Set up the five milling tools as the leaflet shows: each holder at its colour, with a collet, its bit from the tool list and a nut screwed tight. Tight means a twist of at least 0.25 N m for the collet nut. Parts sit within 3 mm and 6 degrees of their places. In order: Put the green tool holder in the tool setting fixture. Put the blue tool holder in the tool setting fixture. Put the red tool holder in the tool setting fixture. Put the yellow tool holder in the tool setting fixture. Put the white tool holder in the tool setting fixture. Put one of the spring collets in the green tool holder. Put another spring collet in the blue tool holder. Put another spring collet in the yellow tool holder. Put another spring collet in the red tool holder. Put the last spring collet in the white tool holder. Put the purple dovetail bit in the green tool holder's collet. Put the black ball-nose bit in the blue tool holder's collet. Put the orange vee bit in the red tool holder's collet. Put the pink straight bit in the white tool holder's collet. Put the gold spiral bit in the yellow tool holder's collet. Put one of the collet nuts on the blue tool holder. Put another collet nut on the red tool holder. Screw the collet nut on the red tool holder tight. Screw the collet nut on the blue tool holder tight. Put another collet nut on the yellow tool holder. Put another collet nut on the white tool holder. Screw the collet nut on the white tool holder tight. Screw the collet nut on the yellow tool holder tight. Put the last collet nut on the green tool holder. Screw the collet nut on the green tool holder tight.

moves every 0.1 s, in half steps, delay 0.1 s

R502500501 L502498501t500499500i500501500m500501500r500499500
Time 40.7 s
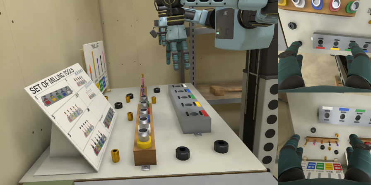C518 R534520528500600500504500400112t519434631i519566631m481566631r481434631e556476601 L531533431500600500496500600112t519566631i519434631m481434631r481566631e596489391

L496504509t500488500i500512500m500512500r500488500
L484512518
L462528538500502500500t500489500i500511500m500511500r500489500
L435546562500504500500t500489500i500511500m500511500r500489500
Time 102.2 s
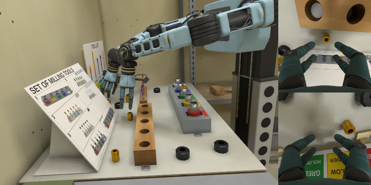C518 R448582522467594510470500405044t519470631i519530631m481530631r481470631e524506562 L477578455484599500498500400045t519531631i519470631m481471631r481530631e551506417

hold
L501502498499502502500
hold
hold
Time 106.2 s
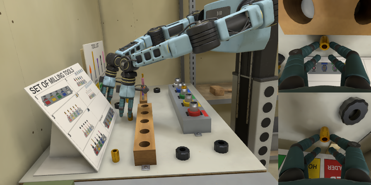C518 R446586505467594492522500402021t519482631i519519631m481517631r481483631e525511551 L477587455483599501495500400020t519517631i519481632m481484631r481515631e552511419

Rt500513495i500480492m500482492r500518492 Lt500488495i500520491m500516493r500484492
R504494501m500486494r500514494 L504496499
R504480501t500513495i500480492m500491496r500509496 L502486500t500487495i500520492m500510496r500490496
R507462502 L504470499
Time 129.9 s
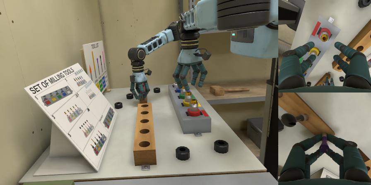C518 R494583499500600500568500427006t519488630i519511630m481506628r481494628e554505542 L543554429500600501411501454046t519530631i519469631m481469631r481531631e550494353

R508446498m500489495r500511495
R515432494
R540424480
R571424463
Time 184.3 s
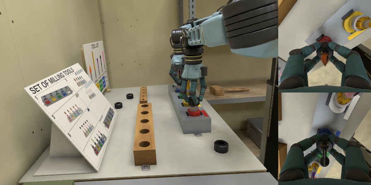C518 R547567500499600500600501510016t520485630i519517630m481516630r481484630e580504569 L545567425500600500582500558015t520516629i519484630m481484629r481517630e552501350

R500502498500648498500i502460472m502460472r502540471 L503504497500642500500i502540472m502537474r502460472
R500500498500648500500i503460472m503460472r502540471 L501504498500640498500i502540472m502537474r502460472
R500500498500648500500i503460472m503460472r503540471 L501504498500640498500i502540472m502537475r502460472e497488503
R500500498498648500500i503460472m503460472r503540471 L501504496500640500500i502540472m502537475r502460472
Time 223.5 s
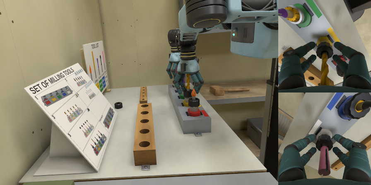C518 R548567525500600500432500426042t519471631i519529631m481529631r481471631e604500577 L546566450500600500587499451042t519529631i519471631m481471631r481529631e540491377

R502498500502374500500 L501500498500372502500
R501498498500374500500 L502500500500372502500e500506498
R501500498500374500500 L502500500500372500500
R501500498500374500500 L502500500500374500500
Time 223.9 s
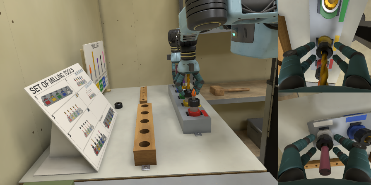C518 R548566525500600500501500400042t519471631i519529631m481529631r481471631e604500577 L546566450500600500597500525042t519529631i519471631m481471631r481529631e540492377

R501498498500374500500 L501500498500386500500e500502500
R501498498500374500500 L501498498500402502500
R503498497500374500500 L501498498500426502500
R503500497500374500500 L503500497500446502500
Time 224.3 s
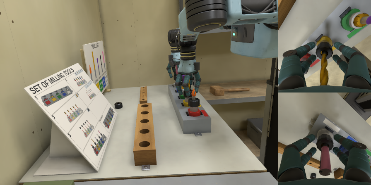C518 R548566525500600500576500435042t519471631i519529631m481529631r481471631e604500577 L546566450500600500562500579042t519529631i519471631m481471631r481529631e540493377

R502498500500374500500 L501500498500468500500
R502498500500378500500
R501498498500392502500
R501500498500408502500
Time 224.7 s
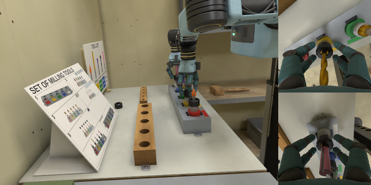C518 R548566525500600500600500492042t519471631i519529631m481529631r481471631e604500577 L546566450500600499553500585042t519529631i519471631m481471631r481529631e540493376

R501498498500428500500
R502498500500446500500
R501498498500468500500
hold
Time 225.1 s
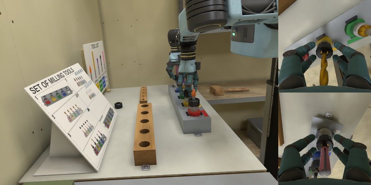C518 R548566525500600500596500529042t519471631i519529631m481529631r481471631e604500577 L546566450500600499553500585042t519529631i519471631m481471631r481529631e540493377

hold
hold
hold
Rt500511500i500489500m500488500r500511500 Lt500488500i500511501m500511501r500488500
R502498500500502500500t500512500 L503500497500502500500
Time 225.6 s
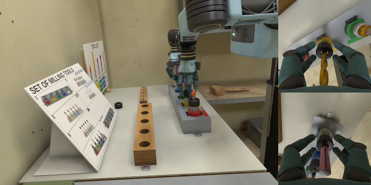C518 R548566525500600500595500530038t519473631i519527631m481527631r481473631e604500577 L546566450500600499553500585038t519527631i519473631m481472631r481527632e540493377

R502498500500504500500t500510500i500489500m500493500r500511500 L503500497500504500500t500494499i500511500m500511500r500494499
Rt500506498i500490497m500489496r500510497 Lt500496500r500495500
R501500498502506500500t500514494i500477490m500474488r500523490 L502498500500506500500t500491497i500513495m500512496r500487495
R501500498502514500500t500522488i500466480m500463478r500534480 L502498500502514500500t500483494i500523490m500521491r500476490
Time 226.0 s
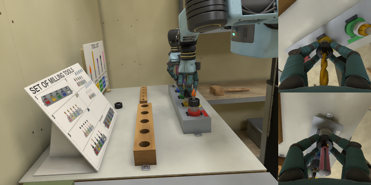C518 R548567526500600500596500528019t519483630i519518630m481519630r481482630e604500577 L546566450500600499555500583022t519519631i519481632m481481631r481518631e540493377

R501498498500552502500t499522488i500465478m500463477r500536478 L502498500502554500500t500481491i500528486m500526487r500473486
R501498498500594502500i500465478 L501498498500598500500t499485493i500524488m500523489r500477489e500494500
R501496498500626502500t499520490m500464478 L501498498500630502500t499486494i500524489m500522490r500478490
R501496498500638500500t499522488i500463475m500461474r500538475e496498499 L503498497500642500500t499485494i500526488m500524489r500476489e501488504
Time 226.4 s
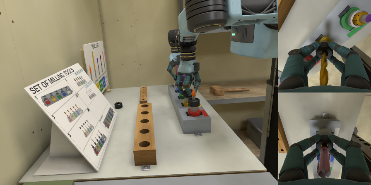C518 R548567525500600500596500473015t520485629i519517629m481517630r481483630e604501577 L546567450500600500592500540018t519516630i519482631m481483631r481517630e540493377

R501496498500640500500i500463476 L501498498500644500500t499482492i500529485m500527486r500472486
R501496498500640500500 L502498500500644500500i500531484m500529485r500471485
R502496500502640500500 L502498500500644500500i500530484m500528485
R502496500502640500500 L502498500500646500500r500472485e500492500
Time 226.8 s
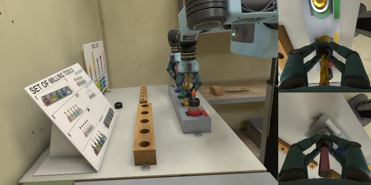C518 R548567525500600500544500410015t520485628i519516629m481516630r481483630e604500577 L546567450500600500590500456018t519516630i519482631m481483630r481516630e540492377

R502496500500642502500 L504498499500646500500
R502496500500642502500 L504498499500646500500
R502496500500640502500 L504498499500644498500e500494500
R502496500500640500500 L504498499500646498500
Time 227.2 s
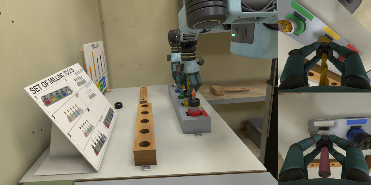C518 R548567525500600500462500407015t520485628i519516629m481516630r481483630e604501577 L546567450500600500524500403018t519516630i519482631m481483630r481516630e540491377

R502496500500640500500 L504498499500646500500
R502496500500642500500 L504498499500646500500e500494500
R502496500500642500500t498521489m501462475e496494501 L504498499500644500500
R504496499500640500500 L504498499498644500500
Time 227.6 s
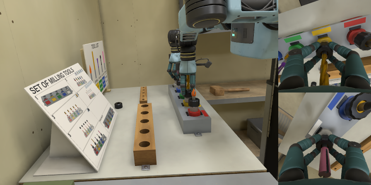C518 R548567525500600500410500457015t520485628i519516629m481516630r481483630e604501577 L546567450500600500451500413018t519516630i519482631m481483630r481516630e540490377

R504496499500640502500 L504498499500646500500
R504496499500640502500 L504498499500646500500
R501496498500642500500 L504498499500646500500e500494500
R501496498500642500500 L503498497500646500500
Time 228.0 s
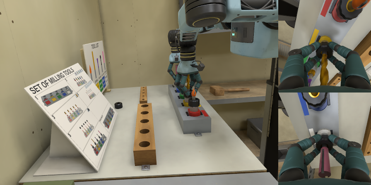C518 R548567525500600500412500548015t520485628i519516629m481516630r481483630e604500577 L546567450500600500400500492018t520516630i519482631m481483630r481516630e540489377

R501496498500640500500 L503498497500646500500
R503496497500640502500 L503498497500644500500
R503496497500640502500 L503498497500644502500e500494500
R503496497500640502500 L503498497500644502500
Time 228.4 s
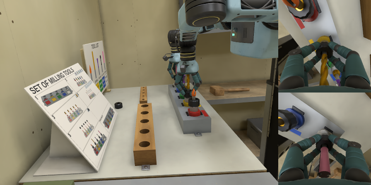C518 R548567525500600500467500595015t520485628i519516629m481516630r481483630e604501577 L546567450500600500422500563018t520516630i519482631m481483630r481516630e540489377

R501496498500640500500 L503498497500646502500
R501496498500634500500i501463475m501462475r501538474 L503498497500638500500
R501496498500594500500 L503498497500598500500
R501496498500550502500
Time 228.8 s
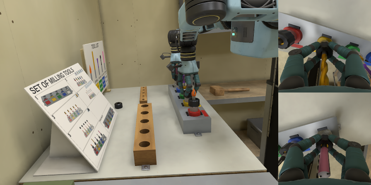C518 R548567526500600500545500589015t520485628i519516629m481516630r481483630e604501577 L546567450500600500494500600018t520516630i519482631m481483630r481516630e540489378

hold
Rt498521490i501463475m501462475r501538474 L503498497500504500500t499484493i501527486m501524488r501475487
Ri501463475m501462475r501538474 Lt499483493i501529485m501526487r501473486
Ri501463475m501462475r501538474 Lt499482492i501530484m501528486r501471485
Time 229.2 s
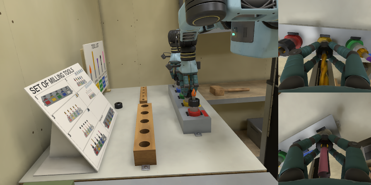C518 R548567526500600500549500587015t520485629i519516629m481516630r481483630e604501577 L546567450500600500498500600018t520516630i519482631m481483630r481516630e540489378

Ri501463475m501462475r501538474 Li501531483m501528485r501471484
Rt499511495i501479490m501479490r501522490 Lt499491497i501517494m501515494r501484494
R501496498500498500500t501500500i500499500m500499500r500499500 L503498497500498500500t500501500i500499500m500499500r500501500
R501496498500494500500t500498500i500502500m500502500r500498500 L503498497500494500500t500502500i500498500m500498500r500502500
R501496498500490500500t500496500i500504500m500504500r500496500 L503498497500490500500t500504500i500496500m500496500r500504500
R501498498500466500500t499494501i500506500m500506500r500495500 L501498498500466500500t499507500i500494500m500493500r500507500e500496500
R501498498500426500500t499492501i500507500m500507500r500494500 L501500498500424502500t499508500i500493500m500493500r500508500
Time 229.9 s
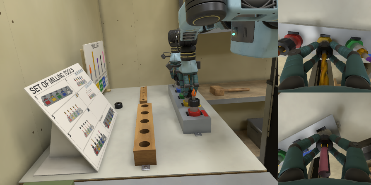C518 R548567525500600500545500589023t520481629i519520630m481521630r481479630e604501577 L546567450500600500494500600026t520520630i519478631m481479631r481520631e540489378

R501498498500390500500t499493502i500506501m500506501r500496501 L501500498500388502500r500506500e500494502
R502498500500370500500t499496501i500503501m500503501 L502500500500370500500t499502500i500498500r500502500
R502498500500362500500r500499501 L502500500500364500500
R504500499500362500500 L502500500500362500500
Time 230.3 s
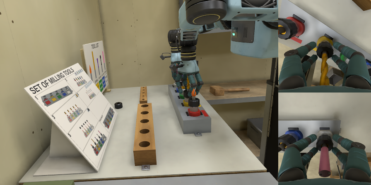C518 R548567525500600500473500596037t519474631i519527631m481527631r481474631e604501577 L546567450500600500428500569038t518527630i519473631m481473631r481526631e540488378

R503500497500362500500 L501500498500362500500e500502500
R501498498500362500500 L501500498500362500500
R501498498500360500500 L501500498500362500500
R501498498500360500500e494494500 L501500498500362500500
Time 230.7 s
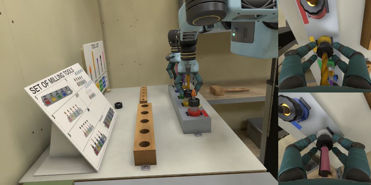C518 R548567525500600500416500554037t519474631i519526631m481527631r481474631e604501577 L546567450500600500400500504038t518527630i519473631m481473631r481526631e540489378

R501500498500362500500 L501500498500362500500
R502498500500362500500 L501500498500362502500e500502500
R502498500500362500500 L502500500500360502500
R502498500500362500500 L502500500502360500500e500500502
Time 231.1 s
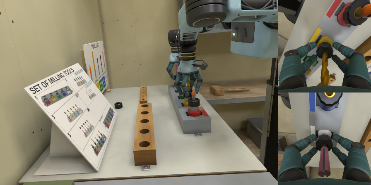C518 R548567525500600500403500474037t519474631i519526631m481527631r481474631e604500577 L546567450500600499429499429038t518527630i519473631m481473631r481526631e539490378

R501498498502362500500 L502500500502362500500
R501500498502362500500 L501500498502362500500
R501498498502362500500 L501500498500362500500
R501498498500362500500 L501500498500362500500e500504498
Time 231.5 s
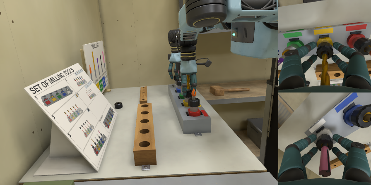C518 R548567525500600500463500407037t519474631i519526631m481527631r481474631e604500577 L546567451500600500515500401038t518527630i519473631m481473631r481526631e540491377

R501498498500362500500 L501500498500362500500
R501500498500360500500 L501500498500362500500
R502500500500360500500 L501500498500362502500e500504500
R501498498502362500500 L501500498500362502500
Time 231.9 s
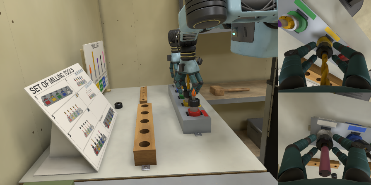C518 R548567525500600500535500406037t519474631i519526631m481527631r481474631e604500577 L546567451500600499577499436038t518527630i519473631m481473631r481526631e539491377

R501498498502362500500 L503500497500362502500
R503498497502362500500 L503500497502362500500e501502496
R503498497500362500500 L501500498502360500500
R501498498500362500500 L501500498502360500500
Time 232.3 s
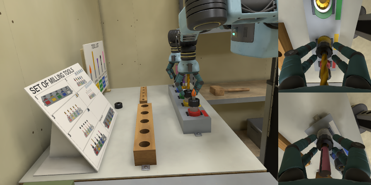C518 R549567525500600500596500472037t519474631i519526631m481527631r481474631e604500577 L546567450500600500597500524038t518527630i519473631m481473631r481526631e540492377

R502498500500362500500 L502500500500362500500
R502498500500360500500 L504500499500362500500e500506500
R502498500500386500500 L501500498500386502500
R501498498500430500500 L501500498500430502500
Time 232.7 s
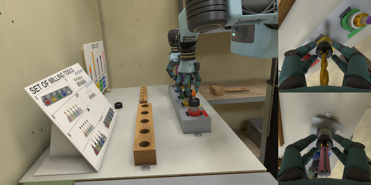C518 R549567526500600500587500549037t519474631i519526631m481527631r481474631e604501577 L546567450500600500551500586038t518527630i519473631m481473631r481526631e540493376

hold
R501500498
hold
hold
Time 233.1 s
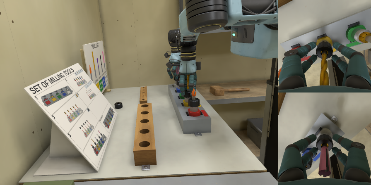C518 R548567525500600500580500560037t519474631i519526631m481527631r481474631e604501577 L546567450500600500539500592038t518527630i519473631m481473631r481526631e540493376

R501498498500502500500t500505500i500494500m500495500r500505500 L501500498500502500500t500495500i500506499m500505500r500495500
R501498498500504500500t500510500i500490500 L501500498500504500500t500490500i500510499m500510500
R501498498500506500500t500504500i500495500m500495500r500505500 L501500498500508500500i500505500
R502498500500516500500t500504500i500495500m500495500r500505500 L501500498500516500500t500496500i500504500m500504500r500495500
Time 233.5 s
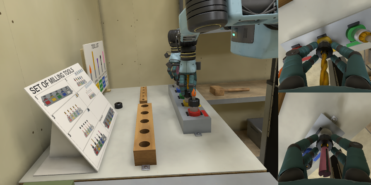C518 R548567525500600500581500559024t519480631i519521631m481523631r481478631e604501577 L546567450500600500541500591025t518520631i519479631m481480631r481522631e540493376

R503498497500554500500t500498500i500501500m500495500r500505500e498496500 L503500497500554500500t500502500i500499500m500499500
R503498497500596502500t500505499i500492498m500492498r500508498 L503500497500594500500r500496500
R501500498500624502500t500517493i500475488m500475489r500524489 L503500497500624500500t500488496i500517494m500518493r500485494
R502500500500634500500t500527487i500460476m500463478r500537478 L502500500500634500500t500475490i500534484m500534483r500470485e500496506
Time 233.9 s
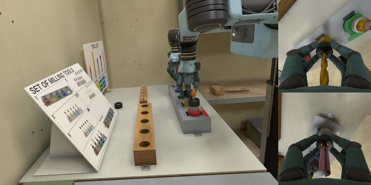C518 R549567525500600500599500517020t519482630i519518631m481518631r481482631e604500577 L546567450500600500577500564025t518519630i519479631m481481630r481517631e540493376

R502498500500638500500t500528485i500458472m500461474r500540473 L502500500500638500500t500470484i500544472m500542472r500460473
R502498500500638500500t499526486i500460473m500462475r500538474 L502500500500638500500
R502498500500638500500m500463476r500537475 L502498500500640500500t499473485i500540473m500539474r500464475e500492500
R502496500500638500500i500461475m500464477 L502498500500640500500t499475487i500539475m500537475r500465477
